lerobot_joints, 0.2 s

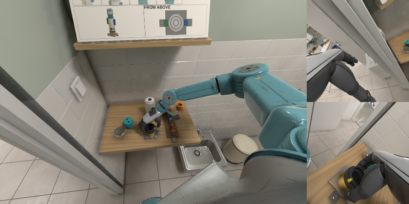R joints 82 52 -109 98 107 -32 -49, 438 -190 54, 0 0 -100, 22 97 0, 68, tips 15 5 125, 21 88 125, 5 88 125. L joints 133 72 -60 131 111 -113 63, 284 292 508, 0 0 -100, -100 0 0, 96, tips 15 12 123, 21 -106 124, 4 -106 125. Torso joints 346. Base. Head -28 45. Camera 126 -39 604, 62 -33 -71, -47 -88 0
{"right_j1.pos": 81.6, "right_j2.pos": 52.3, "right_j3.pos": -108.9, "right_j4.pos": 97.6, "right_j5.pos": 106.7, "right_j6.pos": -31.8, "right_j7.pos": -48.7, "right_grip.pos": 71, "right_thumb_x.pos": 14.9, "right_thumb_y.pos": 4.6, "right_thumb_z.pos": 124.6, "right_index_x.pos": 20.9, "right_index_y.pos": 87.8, "right_index_z.pos": 125.5, "right_middle_x.pos": 4.5, "right_middle_y.pos": 87.8, "right_middle_z.pos": 125.4, "left_j1.pos": 132.6, "left_j2.pos": 72.3, "left_j3.pos": -59.5, "left_j4.pos": 130.7, "left_j5.pos": 111.0, "left_j6.pos": -112.6, "left_j7.pos": 62.7, "left_grip.pos": 100, "left_thumb_x.pos": 15.2, "left_thumb_y.pos": 12.0, "left_thumb_z.pos": 123.1, "left_index_x.pos": 21.2, "left_index_y.pos": -105.7, "left_index_z.pos": 124.2, "left_middle_x.pos": 4.1, "left_middle_y.pos": -106.2, "left_middle_z.pos": 125.3, "t1.pos": 345.6, "forward.pos": 0.0, "left.pos": 0.0, "turn_left.pos": 0.0, "pan.pos": -28.3, "tilt.pos": 45.2}

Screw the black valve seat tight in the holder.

{"right_j1.pos": 77.5, "right_j2.pos": 47.3, "right_j3.pos": -101.0, "right_j4.pos": 87.2, "right_j5.pos": 118.1, "right_j6.pos": -49.5, "right_j7.pos": -76.4, "right_grip.pos": 71, "right_thumb_x.pos": 14.8, "right_thumb_y.pos": 4.9, "right_thumb_z.pos": 124.6, "right_index_x.pos": 20.9, "right_index_y.pos": 88.0, "right_index_z.pos": 125.5, "right_middle_x.pos": 4.5, "right_middle_y.pos": 88.0, "right_middle_z.pos": 125.4, "left_j1.pos": 132.6, "left_j2.pos": 72.3, "left_j3.pos": -59.5, "left_j4.pos": 130.7, "left_j5.pos": 111.0, "left_j6.pos": -112.6, "left_j7.pos": 62.6, "left_grip.pos": 100, "left_thumb_x.pos": 15.2, "left_thumb_y.pos": 12.0, "left_thumb_z.pos": 123.1, "left_index_x.pos": 21.2, "left_index_y.pos": -105.7, "left_index_z.pos": 124.2, "left_middle_x.pos": 4.1, "left_middle_y.pos": -106.2, "left_middle_z.pos": 125.3, "t1.pos": 345.6, "forward.pos": -0.2, "left.pos": 0.1, "turn_left.pos": 0.0, "pan.pos": -28.2, "tilt.pos": 45.1}
